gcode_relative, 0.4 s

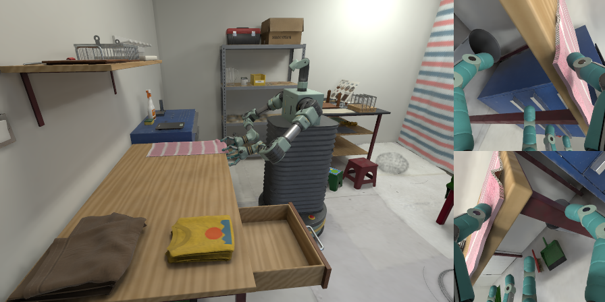R 544 -88 735, 95 10 -30, -30 -3 -95, 100, tips 0 -59 147, 50 29 147, -50 29 147. L 545 93 735, 95 -10 -30, 30 -3 95, 101, tips 0 59 147, 50 -29 147, -51 -29 146. Base. Camera 666 1478 1379, -8 -92 -39, -100 9 -1

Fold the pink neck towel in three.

T1 G91 G1 X-2.6 Y0.3 Z0.0 A0.0 B0.0 C0.0 S85.1
T1 M100 (thumb) 0.0 1.0 -0.1
T2 G91 G1 X-2.8 Y0.4 Z0.1 A0.0 B0.0 C0.0 S86.0
